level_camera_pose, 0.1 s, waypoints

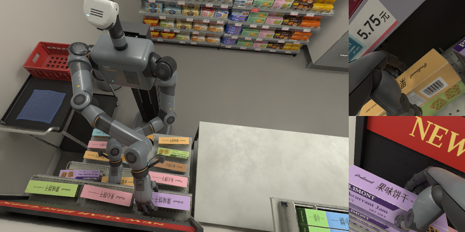R -74 769 5, 28 93 -24, -11 -22 -97, 47, tips 17 16 123, 27 80 125, 6 79 125, -15 78 121. L -306 1017 90, 7 98 -21, 2 21 98, 69, tips 17 -4 124, 27 -89 125, 6 -88 124, -16 -88 121. Base. Camera 1254, 1 89 45, 100 -1 0
R481692251528593476489478403047t500500500i500500500m500500500r500500500 L423754273507598479502521598069t500500500i500500500m500500500r500500500 B500500500

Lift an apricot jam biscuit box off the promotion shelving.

R481695251528593476489479403033t500508499i500496500m500498500r499498499 L424754273507597478502521598043t500486500i499515500m500515500r501513500 B499500500
